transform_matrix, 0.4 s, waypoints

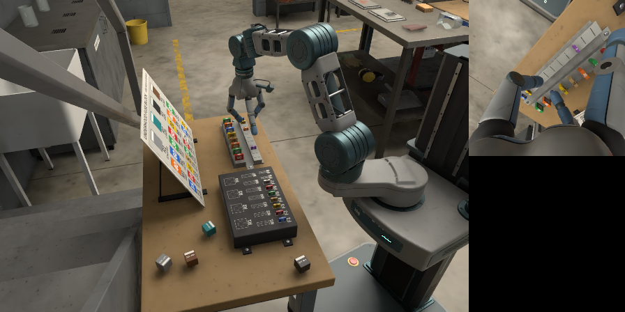R 270 -491 94, 0 1 -100, 96 -27 -1, 25, tips 0 -22 158, 124 0 138, 0 22 158, -124 0 138. Base. Camera 760 437 745, -33 -71 -62, -89 46 -5
matrix: 0.274 0.962 -0.005 0.270 0.962 -0.274 0.010 -0.491 0.009 -0.008 -1.000 0.094; gripper: 0.025; thumb: 0.000 -0.022 0.158; index: 0.124 0.000 0.138; middle: 0.000 0.022 0.158; ring: -0.124 0.000 0.138
base: 0.000 0.000 0.000

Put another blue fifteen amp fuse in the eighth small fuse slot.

matrix: 0.275 0.961 -0.001 0.244 0.961 -0.275 0.002 -0.573 0.001 -0.002 -1.000 0.076; gripper: 0.026; thumb: 0.000 -0.022 0.157; middle: 0.000 0.023 0.158
